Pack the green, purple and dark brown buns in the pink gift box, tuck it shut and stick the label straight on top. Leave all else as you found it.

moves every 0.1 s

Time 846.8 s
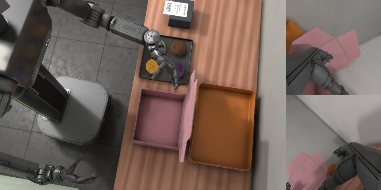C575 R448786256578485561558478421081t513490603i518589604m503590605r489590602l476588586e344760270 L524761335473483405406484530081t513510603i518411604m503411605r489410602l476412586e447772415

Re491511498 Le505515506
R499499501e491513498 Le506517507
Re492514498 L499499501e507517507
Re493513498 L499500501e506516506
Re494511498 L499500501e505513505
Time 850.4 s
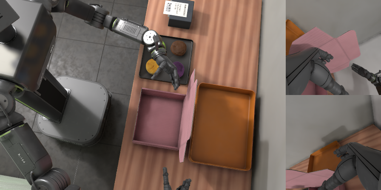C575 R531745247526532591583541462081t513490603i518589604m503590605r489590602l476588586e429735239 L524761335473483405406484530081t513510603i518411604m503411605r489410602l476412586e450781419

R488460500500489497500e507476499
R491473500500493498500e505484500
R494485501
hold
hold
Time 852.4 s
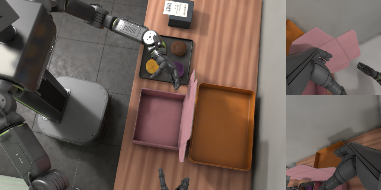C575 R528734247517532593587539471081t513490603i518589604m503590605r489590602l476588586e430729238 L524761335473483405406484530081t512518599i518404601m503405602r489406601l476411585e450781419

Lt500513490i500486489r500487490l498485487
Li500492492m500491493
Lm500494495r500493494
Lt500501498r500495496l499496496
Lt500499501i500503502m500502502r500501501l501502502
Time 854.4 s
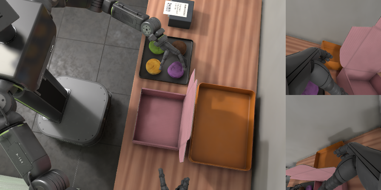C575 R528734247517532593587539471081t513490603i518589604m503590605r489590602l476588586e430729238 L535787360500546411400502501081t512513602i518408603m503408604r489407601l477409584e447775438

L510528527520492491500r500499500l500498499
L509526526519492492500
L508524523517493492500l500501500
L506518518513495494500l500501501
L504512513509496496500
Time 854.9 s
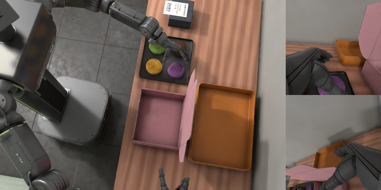C575 R528734247517532593587539471081t513490603i518589604m503590605r489590602l476588586e430729238 L539798370514565425401514493081t513513602i518407603m503406604r489406601l476409583e444777438

L503508509506497497500
L502507506505498498500
hold
hold
L499500501
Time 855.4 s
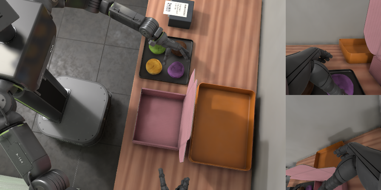C575 R528734247517532593587539471081t513490603i518589604m503590605r489590602l476588586e430729238 L541802373519571432402518491081t513514602i518407603m503406604r489406601l476409584e444777438

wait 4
L498499501
hold
hold
hold
L500508496
L502517491
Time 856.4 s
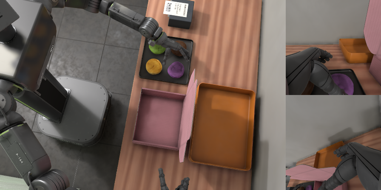C575 R528734247517532593587539471081t513490603i518589604m503590605r489590602l476588586e430729238 L541802373519571432402518491081t513514602i518407603m503406604r489406601l476409584e443778437

L502525487
R499499501 L502529487
L501528490
L501523494
L500514498
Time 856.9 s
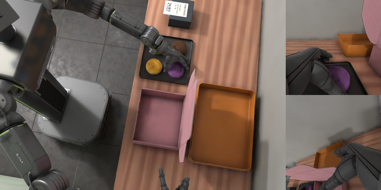C575 R528734247517532593587539471081t513490603i518589604m503590605r489590602l476588586e430729238 L542813368519570432402518491081t513514602i518407603m503406604r489406601l476409584e445780432

hold
hold
hold
hold
Lt500494503i500507503m500507502r500508502l500507504
Lt500489503i500513503m500512502r500513502l500511506
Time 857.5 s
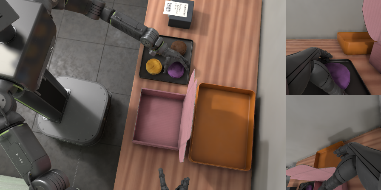C575 R528734247517532593587539471081t513490603i518589604m503590605r489590602l476588586e430729238 L542815368519571432402518491081t513514602i518407603m503407604r489406601l476409584e445780431

Lt500488502i500513502m500512501r500512501
Lt500491501i500510500m500511500r500510500
Lt500497500m500505500r500504500l500502501
Lt499500500m500504500r500503500l500503501
Lt500496500
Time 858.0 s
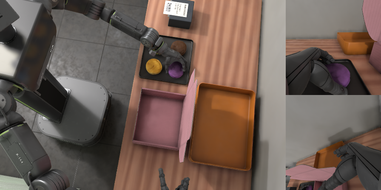C575 R528734247517532593587539471081t513490603i518589604m503590605r489590602l476588586e430729238 L542815368519571432402518491066t512502605i517424605m503422605r489422602l476421590e445780431

Li500502500m500501500r500506500l500506502
Lt500492501i500504500m500502500r500506500
Lt500493501i500505501m500503500r500506500l500505501
Li500504500r500505500
Lt500495500
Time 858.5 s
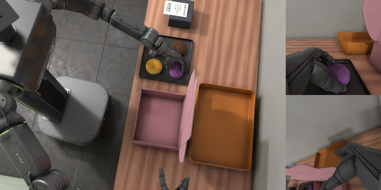C575 R528734247517532593587539471081t513490603i518589604m503590605r489590602l476588586e430729238 L542815368519571432402518491056t513495605i517429606m503424605r489428602l477428592e445780431

Lm500502500l500501500
Lt500498500r500503500
Lm500502500r500504500l500502500
Lt499500500l500502500
L499497500
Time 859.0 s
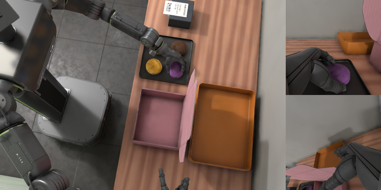C575 R528734247517532593587539471081t513490603i518589604m503590605r489590602l476588586e430729238 L542815368519571432402518491054t513495605i517430605m503426605r489431602l477430592e445780431

L499493501t499500499
L499486501i500499500
L499477501
L499466498i500501500m500502500r500503500l500502500
L498456495501499500500
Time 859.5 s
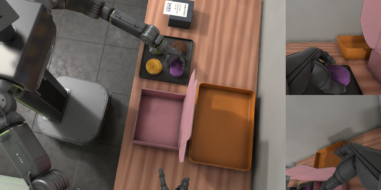C575 R528734247517532593587539471081t513490603i518589604m503590605r489590602l476588586e430729238 L542807368519571432402518491055t513496604i517430605m503427605r489432603l477432592e444780432

L495453485502499501500
L490457470504497501500t500498500
L486466455506496502500m500501500l500501500
L483476444507494502500r500502500
L482483439508494503500t500498500i500501500e507509445
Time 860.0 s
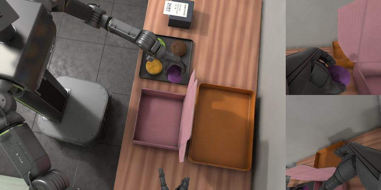C575 R528734247517532593587539471081t513490603i518589604m503590605r489590602l476588586e430729238 L538792352521576438402516487054t513496604i517431605m503428605r489433603l477433592e446783421

L481487437507494503500m500501500e511503449
L481491438507494503500e519495459
L482494439507495502500t500498500m500501500l500501500e525488467
L484499443506496502500t500497500r501502500e528483472
L486503447505496501500m500501500e526482472
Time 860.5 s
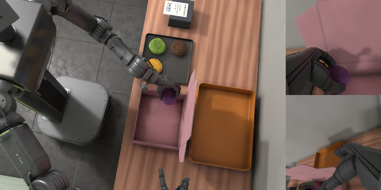C575 R528734247517532593587539471081t513490603i518589604m503590605r489590602l476588586e430729238 L531790326522583448403514481052t513495604i517431605m503429606r489434603l477434592e453781404

L489505455504497501500i500501500
L491505466503498501500m500501500l500501500
L494504478r500502499
L496501489m500501500
hold
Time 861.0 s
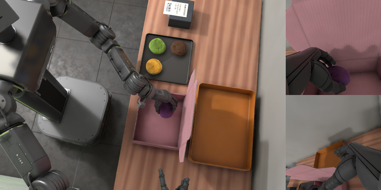C575 R528734246517532593587539471081t513490603i518589604m503590605r489590602l476588586e430729238 L528792314522585452403513479051t513495604i517432605m503429606r490435602l477434592e457778394

L499500500
L499500501
hold
L499501501
L501509501
L504519500
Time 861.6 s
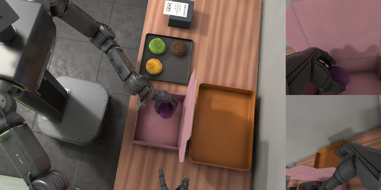C575 R528734247517532593587539471081t513490603i518589604m503590605r489590602l476588586e430729238 L528793314522585452403513479051t513495604i517432605m503430606r490435602l477434592e457778394

L507530499
L508537498
L506540498e498501494
L503539499e497501494
L500533502e497501497
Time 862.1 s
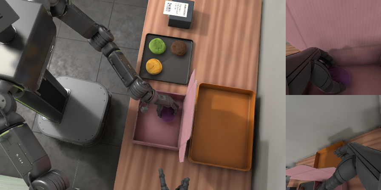C575 R528734247517532593587539471081t513490603i518589604m503590605r489590602l476588586e430729238 L531808312522585452403513479051t513494604i517432605m503430606r490435602l477434592e455779392

L499525504i500501500
L498515505
Ll500501500
Lt499497500m500501499
Lm500501500
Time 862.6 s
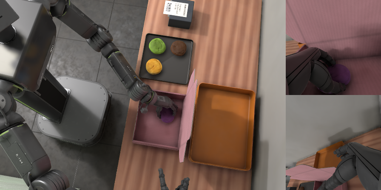C575 R528734247517532593587539471081t513490603i518589604m503590605r489590602l476588586e430729238 L531815313522585452403513479050t513494604i517433605m503430605r490435602l477435592e454780392

Lm500501500r500502500
hold
Lt500500501i500498500m500499500r500499501l500498500
Lt500507501i500490501m500491501r500489502l500490499
Lt500515499i500480499m500482500r500481500l500480495
Lt500515498i500481498m500482499r500481499l500481494
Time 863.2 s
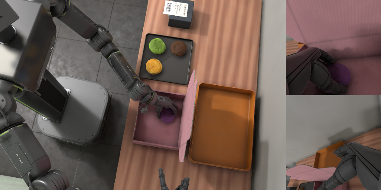C575 R528734247517532593587539471081t513490603i518589604m503590605r489590602l476588586e430729238 L531815313522585452403513479061t513499605i517426606m503424606r489429604l476428591e454780392

Li500488498r500485498l500487495
Lr500491499
Lr500495499
hold
L499494501
